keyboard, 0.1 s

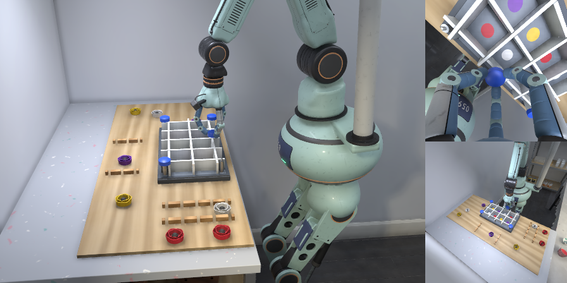R 1 575 1214, -1 100 1, -42 -1 91, 29, tips 0 -24 146, 19 11 146, -19 11 146. Base. Camera 685, 0 45 89, 100 0 0

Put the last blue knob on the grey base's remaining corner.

> d5 s23 q1 x15
